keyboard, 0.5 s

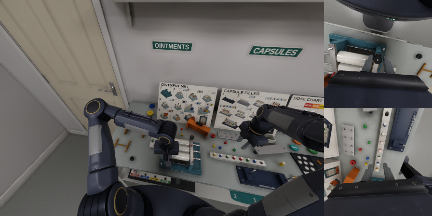R 413 533 288, 0 100 0, 8 0 -100, 31. L 21 588 246, 0 100 0, -100 0 5, 31. Base. Camera 707, 0 69 72, 100 0 0

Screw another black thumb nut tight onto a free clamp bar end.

L> q62
